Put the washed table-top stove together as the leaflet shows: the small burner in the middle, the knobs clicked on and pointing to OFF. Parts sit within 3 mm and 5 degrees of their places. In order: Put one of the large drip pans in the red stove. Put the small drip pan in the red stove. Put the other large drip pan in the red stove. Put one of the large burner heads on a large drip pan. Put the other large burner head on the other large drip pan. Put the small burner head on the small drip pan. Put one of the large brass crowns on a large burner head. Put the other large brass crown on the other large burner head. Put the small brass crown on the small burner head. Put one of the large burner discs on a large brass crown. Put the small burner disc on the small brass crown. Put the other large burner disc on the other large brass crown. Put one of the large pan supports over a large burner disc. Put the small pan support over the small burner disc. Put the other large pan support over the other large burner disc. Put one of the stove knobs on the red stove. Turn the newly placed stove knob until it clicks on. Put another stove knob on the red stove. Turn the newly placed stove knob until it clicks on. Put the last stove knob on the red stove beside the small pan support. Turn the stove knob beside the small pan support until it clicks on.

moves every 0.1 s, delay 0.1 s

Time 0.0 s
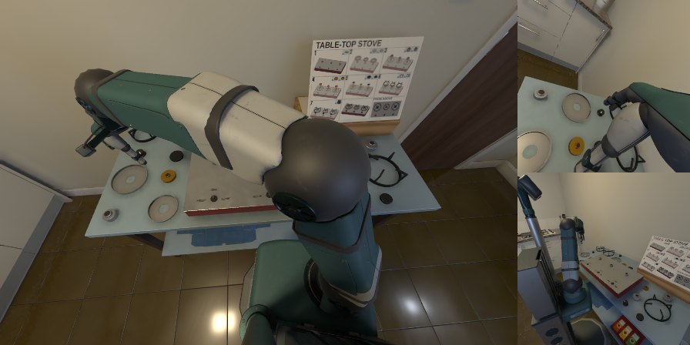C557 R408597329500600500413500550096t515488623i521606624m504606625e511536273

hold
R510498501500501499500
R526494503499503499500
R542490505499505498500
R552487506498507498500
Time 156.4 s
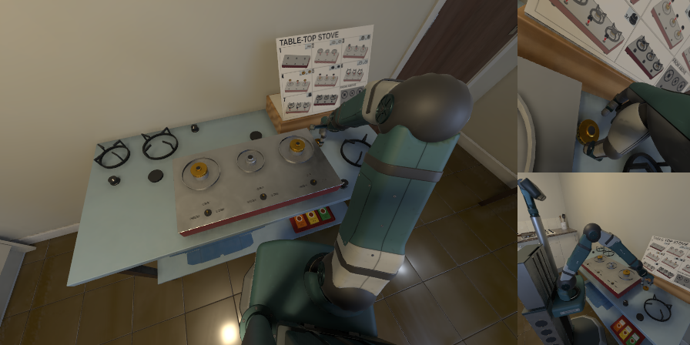C557 R568652394500600500520500598034t515513625i515581625m506544575e553541300

R500501500500500500500
R500500500
R500501500
R500506500
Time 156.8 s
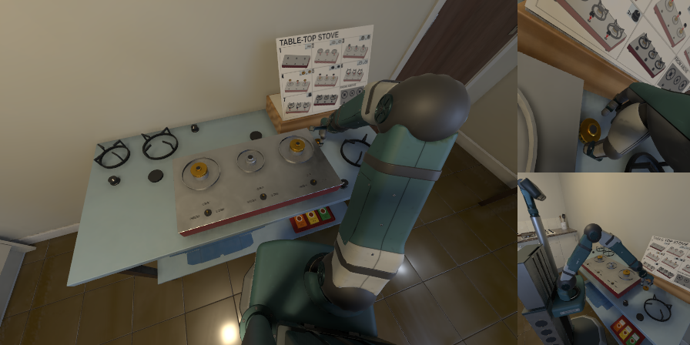C557 R568653394500600500520500598035t515513625i515581625m506544575e554541301

R499512500
R499515500
R499512500
R500507499
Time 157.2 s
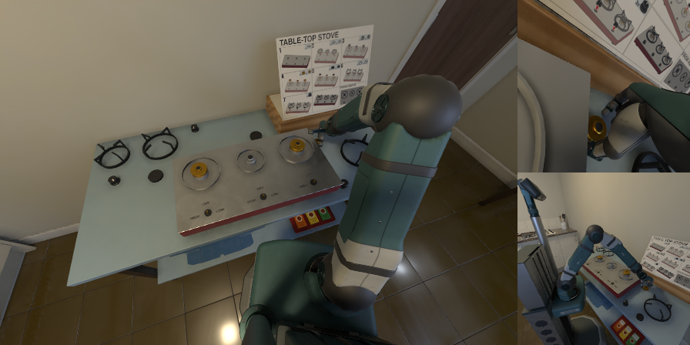C557 R568657394500600500519500598035t515513625i515581625m506544575e554543303

hold
R500500500
Rt500506500i500494500
Rt500502500i500498500m500500499
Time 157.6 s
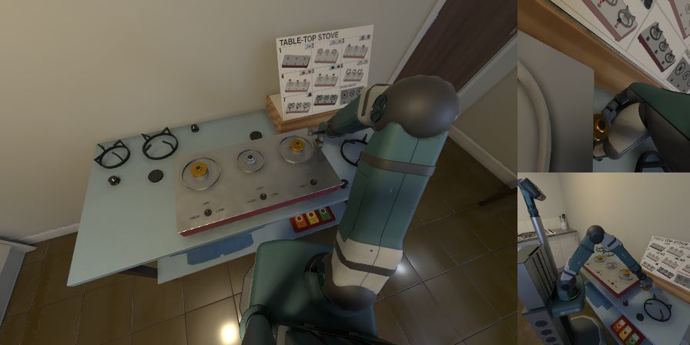C557 R568658394500600500519500598034t515513625i515581625m506544575e554543304

Rt500507499i500493499m500500498
Rt501512498i501488498m500500497
Rt501515498i502486498m500500497
Ri501488498m500500497
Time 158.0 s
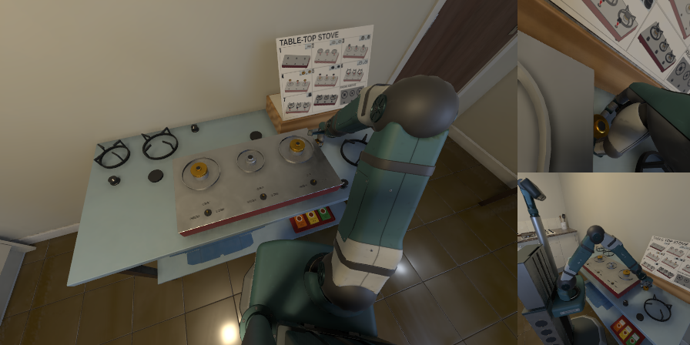C557 R568659394500600500519500598024t516520624i515574625m506544572e554544304

R500498500t500513498i501487498m500500497
R500491500t501514498m500500497
R500481500i501487498m500500497
R500469500t501514497m500500497
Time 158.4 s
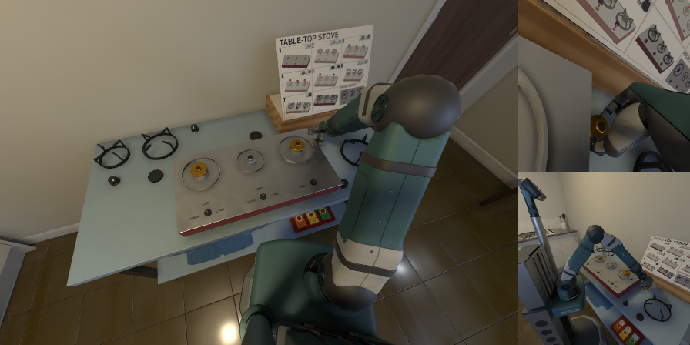C557 R568656394500600500519500598023t515520624i515574625m506544569e554543303

R499459499
R494451497500499500500i502486497m500500497
R487448493500497500500
R476453488500495500500
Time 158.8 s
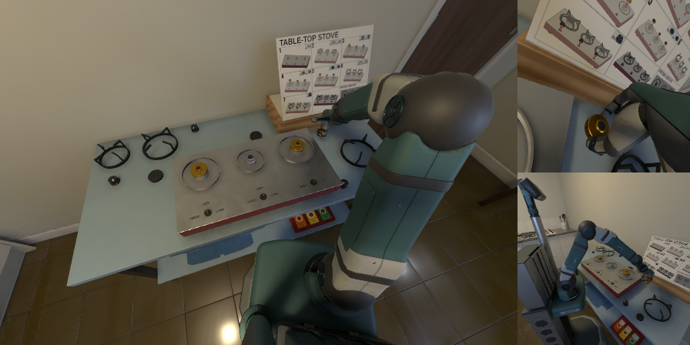C557 R566639393500600500519500598023t516521624i515574625m506544565e552537294

R467461483499494500500m500501498
R458473478499492500500
R452483476500490500500
R448491474500489500500
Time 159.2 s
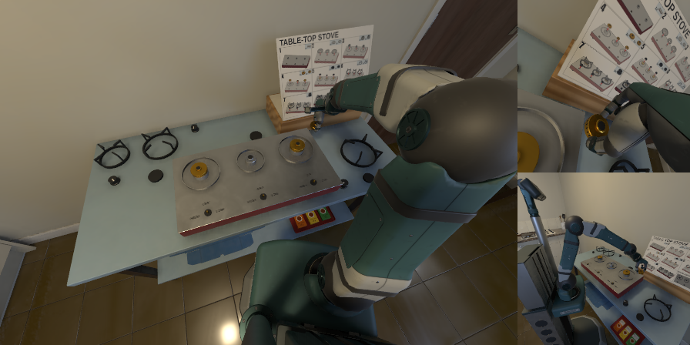C557 R553625386500600500509500600023t516521624i515574625m506545563e547531281

R447495474499489501500
R447496474499489501500
R447496474500488501500
R446496473500487500500
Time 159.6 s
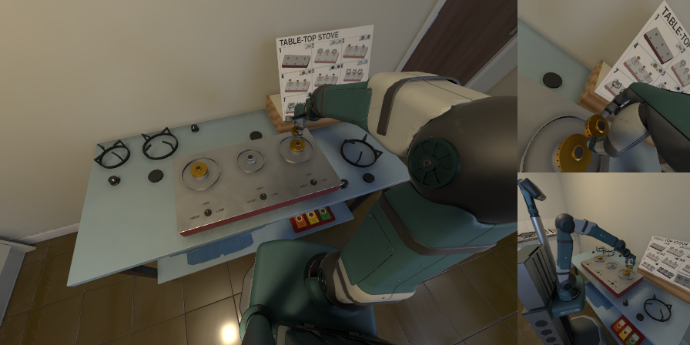C557 R532622375500600500493500600024t516521624i515574625m506545563e544528270

R446497473499487500500
R445497473499486501500
R445496473500486501500
R446497473500486501500
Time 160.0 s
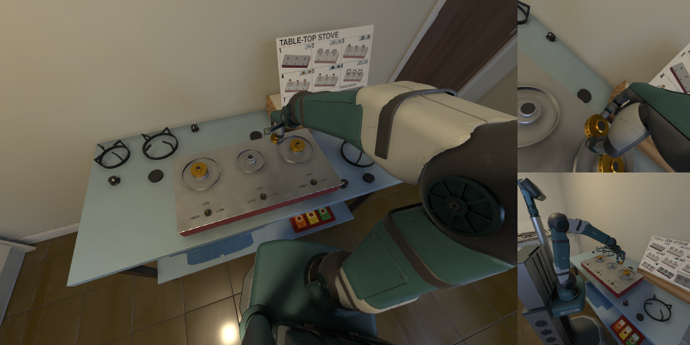C557 R512620365501600500474500597024t516521624i515574625m506545563e542527263

R448501474499487501500
R457510479499489501500
R468520484499492501500
R481524491500496501500
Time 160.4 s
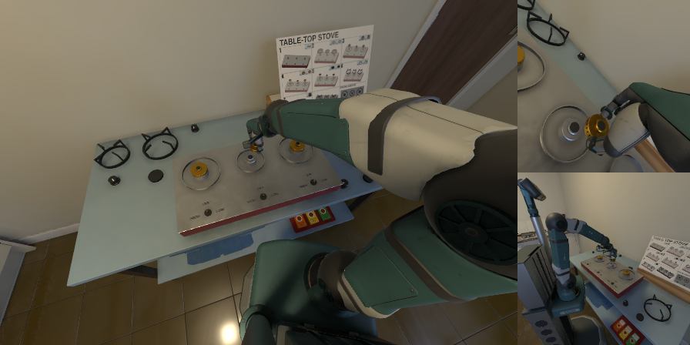C557 R494622356501600500458500591024t516521624i515574625m506545563e541527260

R490521495500498501500
R496512498
hold
hold
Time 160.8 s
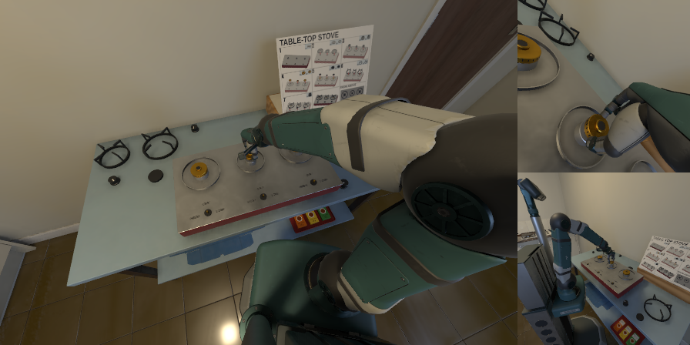C557 R491629354500600500456500590024t516521624i515574625m506545563e539527264

hold
R499503499
R499507499501500501500
R499509499
R500508500
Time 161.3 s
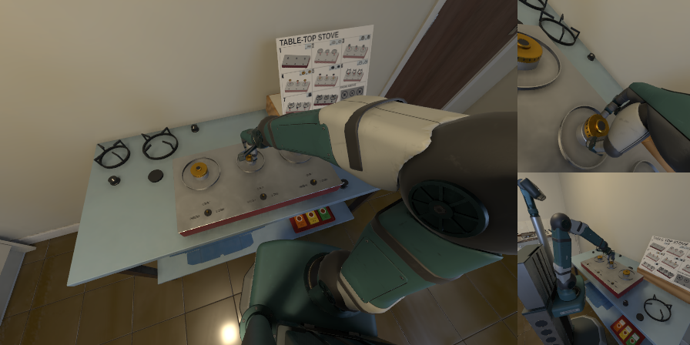C557 R490631354499600501456499590024t516521624i515574625m506545563e539527265

R500505500
hold
hold
Rt500510498i501490498
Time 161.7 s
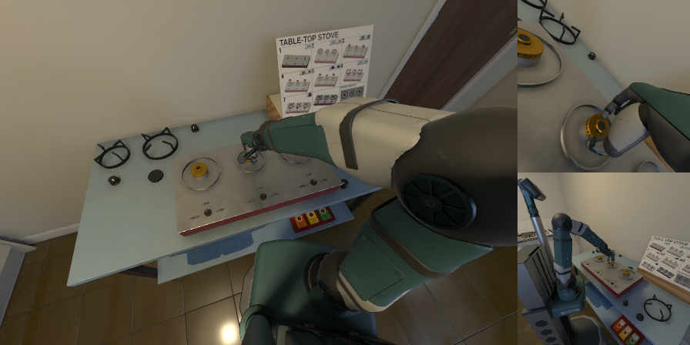C557 R490633354499600501456499590024t515520624i515574625m506545563e538528266

R501501500t500503500i500496500
Rt500499500i500501500
Rt500497500i500503500
R500500500t500495500i500505500
Rt500492500i500507500m500499505
Rt500495500i500504500m500499506
Rm500500506
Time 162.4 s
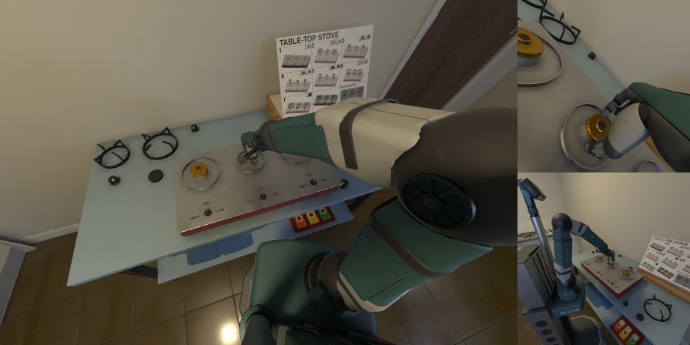C557 R490633354499600501456499590032t515515624i515579625m506544564e538528266

R500498500m500500506
R500487501m500500505
R500476505t500495500i500505500
R502471519500502500500t500493500i500507500m500500502
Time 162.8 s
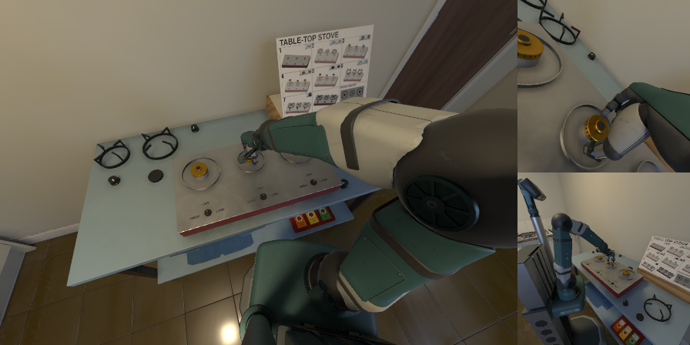C557 R490631354499600501456499590035t515512624i515581625m506544572e539527265

R503475535500504500500
R504491547500505500500
R505505553500506500500
R506513556500506500500
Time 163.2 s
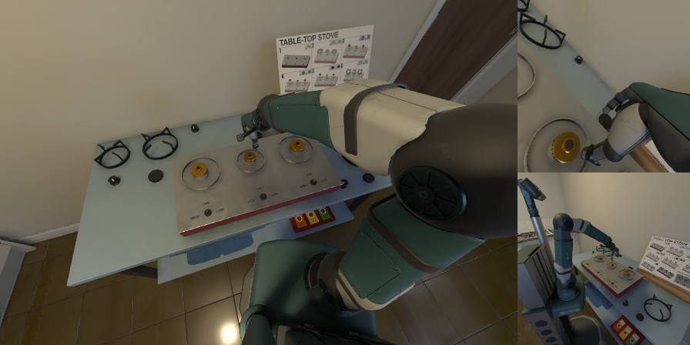C557 R491622366499600501460499592045t515506624i515588625m506544574e537528270

R507515556500505500500
R507518555501505500500
R506523552501504500500
R505533545501503500500
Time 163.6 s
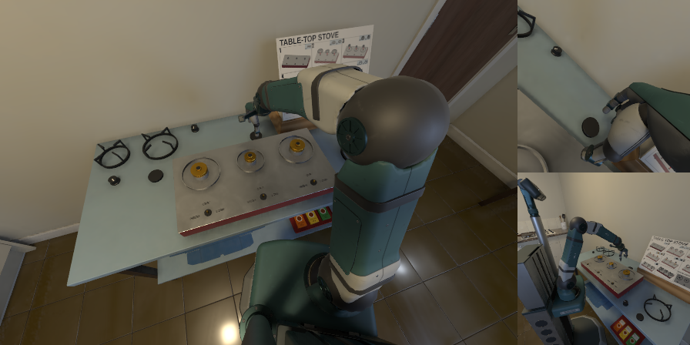C557 R493628389500600500467500595045t515506624i515588625m506544574e532535289

R505540536501503500500
R504543524
R503541513
R501534505
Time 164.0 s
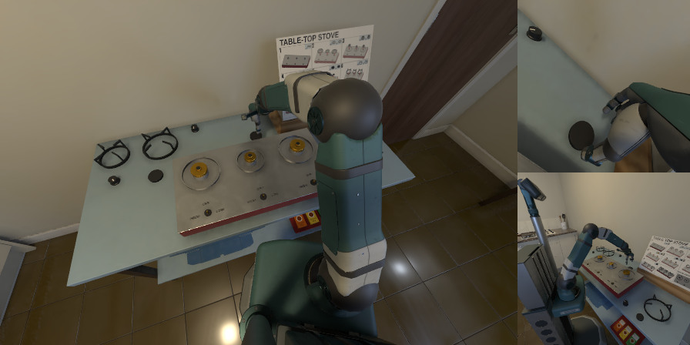C557 R495643404500600500471500596045t515506624i515588625m506544574e529545305

R501526502
R500515501
R500505500
hold
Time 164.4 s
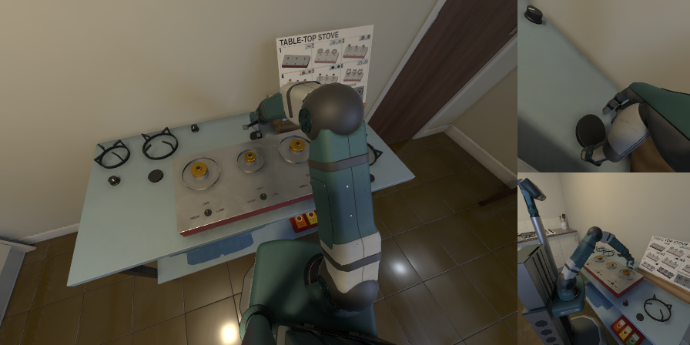C557 R495654405500600501471499596045t515506624i515588625m506544574e527550310

hold
R501505500
R501510500
R501512500
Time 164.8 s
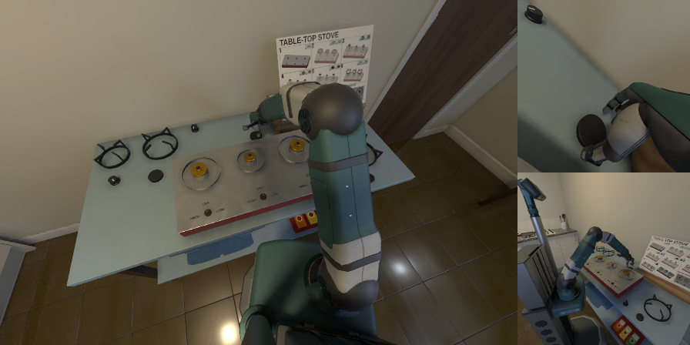C557 R495655405500600501471499596045t515506624i515588625m506544574e527550310

R500509501
R501506500
R500502500
hold
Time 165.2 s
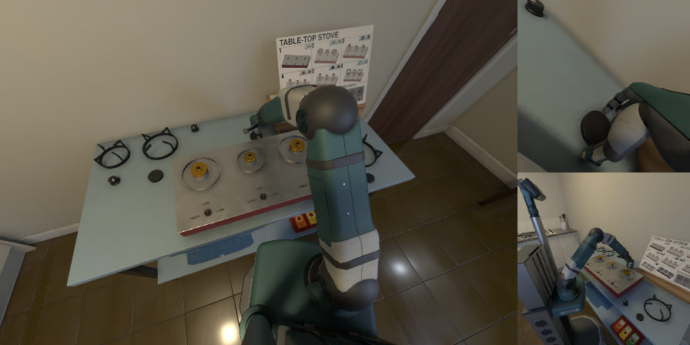C557 R495659406500600501471499596045t515505624i515588625m506544574e527552312

Rt500506500i500493500
Ri500489500
Rt500506500i500494500
Rt500505500i500501500
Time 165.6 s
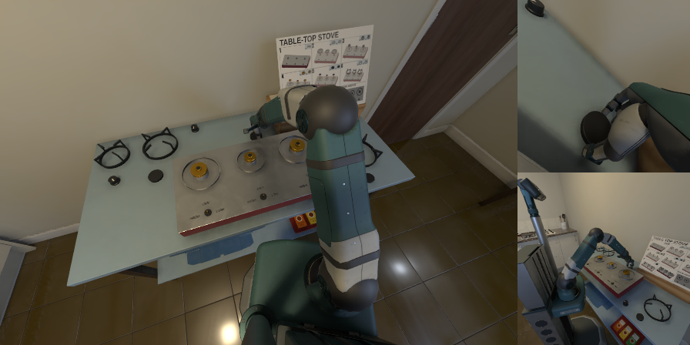C557 R495659406500600501471499596038t515509624i515581625m506544574e527552312

Rt500503500i500497500
Rt500507500i500492500m500500498
Rt501511500i501486499m500500497
Rm500500497
Rt501513499i501487498m500500497
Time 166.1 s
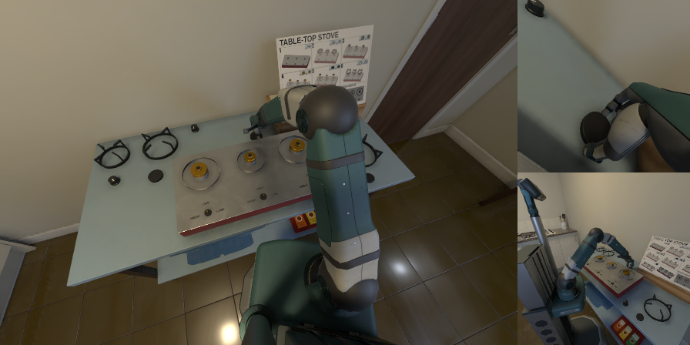C557 R495658406500600501471499596036t515511624i515579625m506544572e527552312

Rm500500497
R501500500m500500497
R501496500m500500497
R500491500
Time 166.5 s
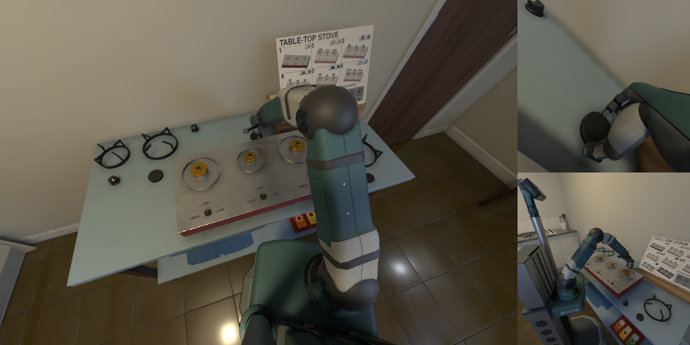C557 R495658405500600501471499596035t515511625i515579625m506544568e527552312

R500487500t500513499m500500497
R500488500
R500491500m500500497
R500496500
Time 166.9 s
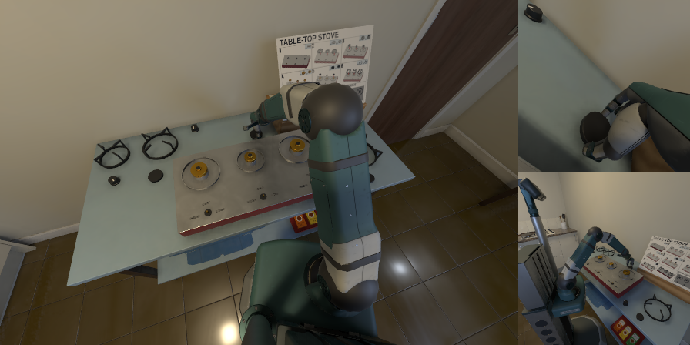C557 R495654405500600501471499596035t515511625i515579625m506544565e527550310

hold
Rm500501499
R500497500
R501485500
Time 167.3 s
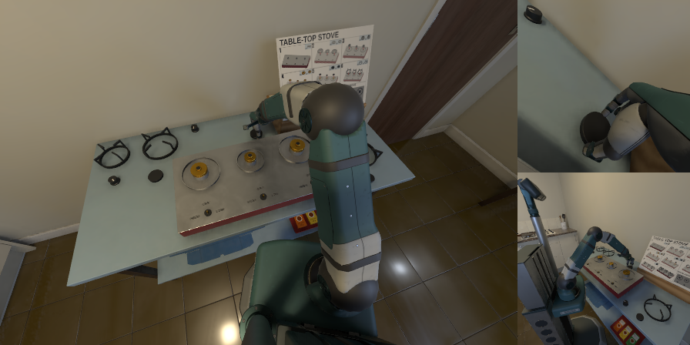C557 R495654405500600501471499596036t515511625i515579625m506545563e528550310

R502471498500501500500
R508459494
R514454488500502500500
R522457480499503500500
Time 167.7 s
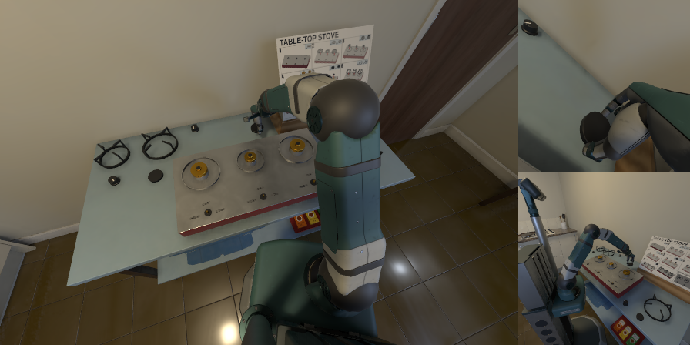C557 R497641404500600501472499596036t515511625i515579625m506545563e529545305

R530463473499504500500
R536472468499505500500
R539479465500506500500
R541485464500506500500
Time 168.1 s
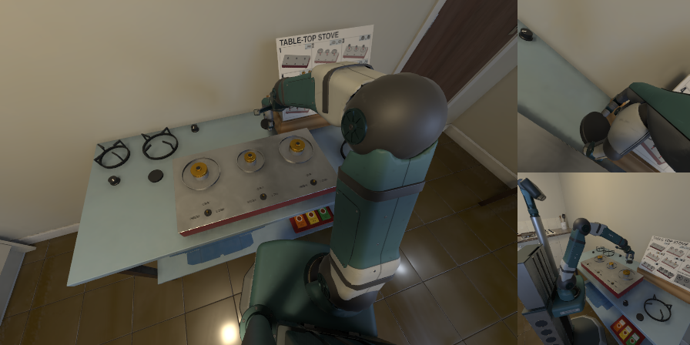C557 R509627392500600501479499598036t515511625i515579625m506545563e536535290

R542487463499507499500
R543488463499507499500
R541489465499508500500
R536496470499507500500
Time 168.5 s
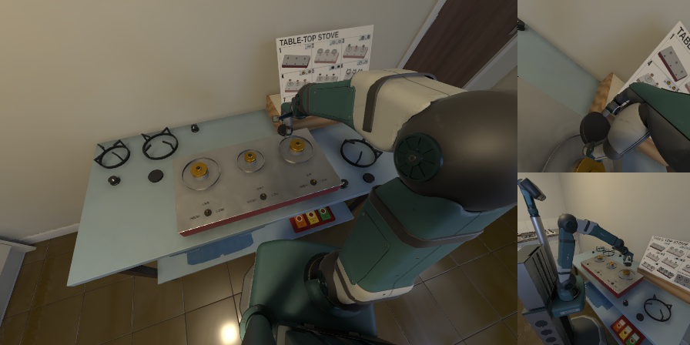C557 R525622377500600501488498599036t515511625i515579625m506545563e542529273

R529505477499506500500
R519514486
R510517494499502499500
R504512498
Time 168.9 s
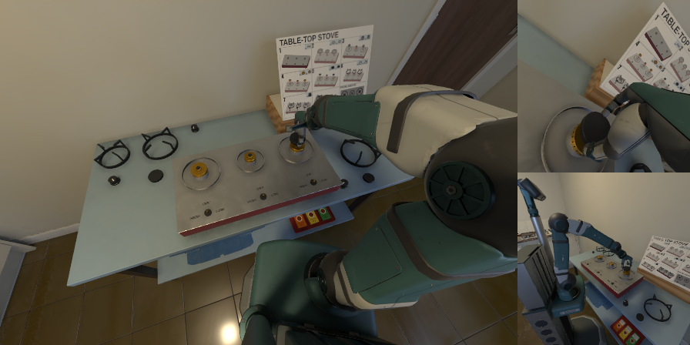C557 R535625369500600501495499600036t515511625i515579625m506545563e544527264

hold
Rt499513499i502488499
hold
hold
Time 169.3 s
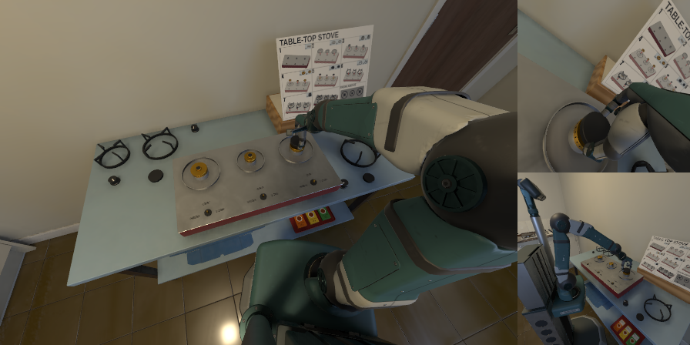C557 R535627368500600500496500600036t515511625i515579625m506545563e544527265

R500501501500499499500
R500504501499498498500
R500507500
R500509500
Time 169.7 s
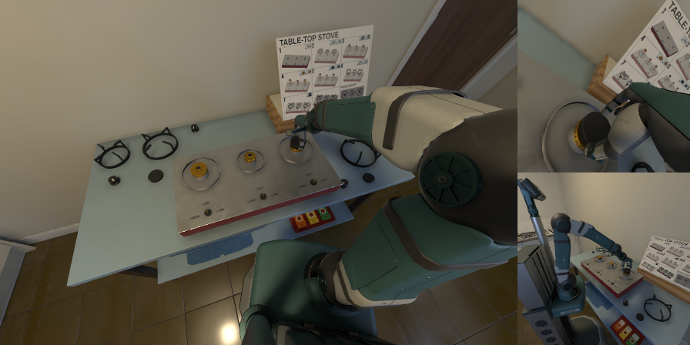C557 R535628369501600499494501600036t514511624i516579626m506545563e544527266

hold
R500502500
Rt502513499
hold
hold
